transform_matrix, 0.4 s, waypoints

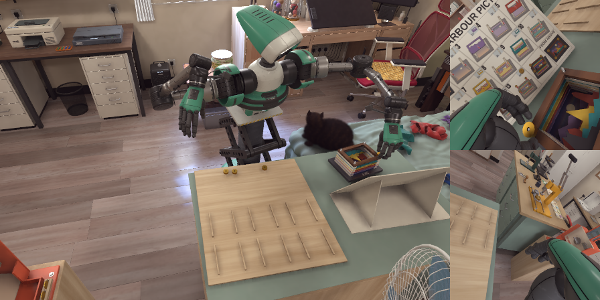R 327 -449 308, 0 0 -100, 76 -65 0, 96, tips 15 -12 123, 21 106 124, 4 106 125, -13 107 122, -28 104 102. L 588 295 103, -1 0 -100, -83 56 1, 29, tips 16 -25 124, 24 -69 126, 6 -69 125, -10 -42 59, -22 -40 54. Base. Camera 1133 -711 925, -68 32 -66, 42 91 0
right matrix: 0.650 0.760 -0.001 0.327 0.760 -0.650 0.003 -0.449 0.001 -0.003 -1.000 0.308; gripper: 0.096; thumb: 0.015 -0.012 0.123; index: 0.021 0.106 0.124; middle: 0.004 0.106 0.125; ring: -0.013 0.107 0.122; little: -0.028 0.104 0.102
left matrix: -0.556 -0.831 -0.007 0.588 -0.831 0.556 0.003 0.295 0.001 0.007 -1.000 0.103; gripper: 0.029; thumb: 0.016 -0.025 0.124; index: 0.024 -0.069 0.126; middle: 0.006 -0.069 0.125; ring: -0.010 -0.042 0.059; little: -0.022 -0.040 0.054
base: 0.000 0.000 0.000

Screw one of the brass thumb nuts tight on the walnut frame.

right matrix: 0.650 0.760 0.000 0.327 0.760 -0.650 0.003 -0.449 0.002 -0.002 -1.000 0.309
left matrix: 0.182 -0.983 -0.004 0.588 -0.983 -0.182 0.007 0.294 -0.008 0.002 -1.000 0.102; middle: 0.006 -0.068 0.125; ring: -0.010 -0.040 0.065; little: -0.021 -0.039 0.059
